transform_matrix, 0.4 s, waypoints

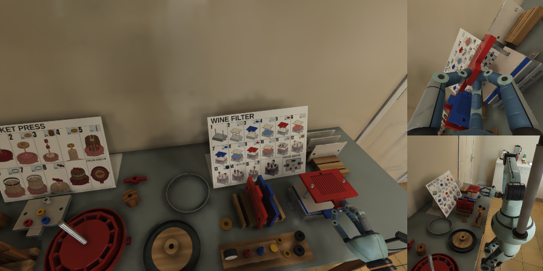R 262 -284 973, 100 0 6, 6 3 -100, 5, tips 0 -15 145, 6 6 142, -4 7 143. Base. Head -9 44. Camera 52 197 1561, 71 -11 -69, -15 -99 0
matrix: 0.005 0.057 0.998 0.262 -1.000 0.028 0.003 -0.284 -0.027 -0.998 0.057 0.973; gripper: 0.005; thumb: 0.000 -0.015 0.145; index: 0.006 0.006 0.142; middle: -0.004 0.007 0.143
base: 0.000 0.000 0.000
head: -0.155 0.763

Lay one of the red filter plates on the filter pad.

matrix: 0.005 0.059 0.998 0.262 -1.000 0.028 0.003 -0.284 -0.027 -0.998 0.059 0.968; gripper: 0.025; thumb: 0.000 0.013 0.127; index: -0.019 -0.012 0.119; middle: 0.022 -0.013 0.117
